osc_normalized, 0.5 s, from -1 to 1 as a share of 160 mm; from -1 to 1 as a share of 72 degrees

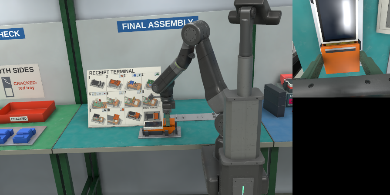R 335 295 76, 0 0 -100, 100 -1 0, 75. Base. Camera -1277 261 840, 93 8 -36, 6 -100 -7

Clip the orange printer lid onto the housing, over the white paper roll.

[-0.005, -0.008, -0.135, -0.004, -0.002, 0.001, -0.19, 0.000, 0.000, 0.000]
